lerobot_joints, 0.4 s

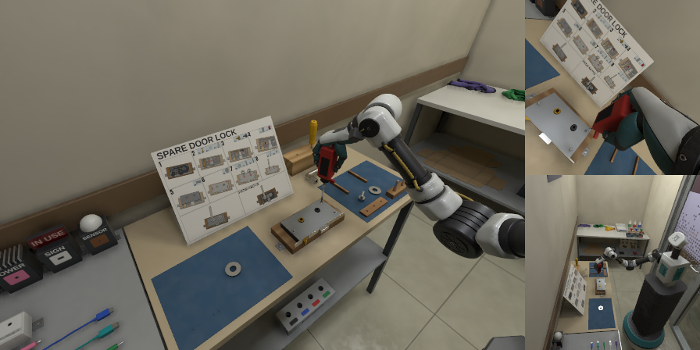R joints 39 28 96 29 -93 3, 575 -379 1001, 2 2 -100, 100 1 2, 35, tips 13 21 124, 22 71 125, 5 71 125, -10 43 56, -22 42 51. Torso joints 338. Base. Camera 316 220 1452, 52 -60 -61, -77 -64 -3
{"j1.pos": 38.7, "j2.pos": 27.9, "j3.pos": 95.8, "j4.pos": 29.0, "j5.pos": -93.1, "j6.pos": 3.1, "grip.pos": 37, "thumb_x.pos": 12.7, "thumb_y.pos": 21.1, "thumb_z.pos": 123.7, "index_x.pos": 22.0, "index_y.pos": 71.1, "index_z.pos": 125.3, "middle_x.pos": 4.9, "middle_y.pos": 71.5, "middle_z.pos": 125.1, "ring_x.pos": -10.0, "ring_y.pos": 42.9, "ring_z.pos": 56.1, "little_x.pos": -22.0, "little_y.pos": 42.0, "little_z.pos": 50.5, "t1.pos": 337.9, "forward.pos": 0.0, "left.pos": 0.0, "turn_left.pos": 0.0}

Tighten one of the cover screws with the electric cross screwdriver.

{"j1.pos": 38.2, "j2.pos": 27.9, "j3.pos": 95.6, "j4.pos": 29.1, "j5.pos": -92.8, "j6.pos": 3.1, "grip.pos": 22, "thumb_x.pos": 16.9, "thumb_y.pos": 63.5, "thumb_z.pos": 106.0, "index_x.pos": 20.3, "index_y.pos": 44.2, "index_z.pos": 115.5, "middle_x.pos": 5.0, "middle_y.pos": 46.1, "middle_z.pos": 113.9, "ring_x.pos": -10.1, "ring_y.pos": 43.1, "ring_z.pos": 56.1, "little_x.pos": -21.4, "little_y.pos": 41.2, "little_z.pos": 50.9, "t1.pos": 337.6, "forward.pos": 0.1, "left.pos": 0.0, "turn_left.pos": 0.0}
